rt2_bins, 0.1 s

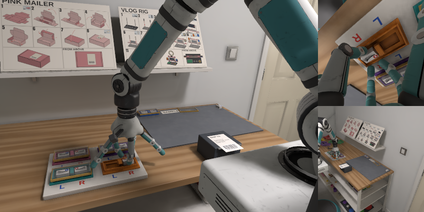R 452 302 47, 0 0 -100, 100 0 0, 37, tips 0 -26 147, 113 -36 129, 16 21 147, -15 21 147, -113 -37 129. Base. Camera -149 446 453, 87 -36 -34, -37 -93 4

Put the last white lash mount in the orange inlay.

0 130 128 128 128 128 128 196 128 128 128 128 128 128 128 128 128 128 128 128 128 128 128 128 128 128
